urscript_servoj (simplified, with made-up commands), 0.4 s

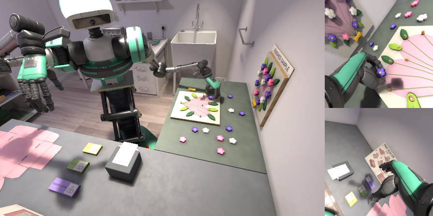R joints 109 40 -72 107 -106 98 -117, 487 -97 390, 0 0 -100, 100 0 0, 96, tips 15 -12 123, 21 106 124, 4 106 125, -13 107 122, -28 104 102. L joints -24 20 67 109 47 -75 -14, 208 639 43, 1 -2 -100, -83 -56 0, 30, tips 16 -23 125, 24 -68 126, 6 -68 125, -10 -43 56, -22 -41 51. Torso joints 283. Base. Camera 961 198 667, -75 10 -65, 19 98 -7
right: servoj([1.9046, 0.7036, -1.2516, 1.8675, -1.8430, 1.7079, -2.0444])
right: rq_move(0)
right: set_thumb([0.015, -0.012, 0.123])
right: set_index([0.021, 0.106, 0.124])
right: set_middle([0.004, 0.106, 0.125])
right: set_ring([-0.013, 0.107, 0.122])
right: set_little([-0.028, 0.104, 0.102])
left: servoj([-0.4187, 0.3531, 1.1682, 1.8983, 0.8207, -1.3093, -0.2460])
left: rq_move(174)
left: set_thumb([0.016, -0.023, 0.125])
left: set_index([0.024, -0.068, 0.126])
left: set_middle([0.006, -0.068, 0.125])
left: set_ring([-0.010, -0.043, 0.056])
left: set_little([-0.022, -0.041, 0.051])
set_torso([0.283])
set_base([0.000, 0.000, 0.0000])

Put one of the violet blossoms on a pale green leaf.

left: servoj([-0.4242, 0.3630, 1.1849, 1.9198, 0.8302, -1.3379, -0.2320])
left: rq_move(158)
left: set_thumb([0.015, -0.023, 0.124])
left: set_index([0.024, -0.070, 0.126])
left: set_middle([0.006, -0.070, 0.125])
left: set_ring([-0.010, -0.042, 0.061])
left: set_little([-0.021, -0.040, 0.055])
set_base([0.000, 0.000, -0.0006])
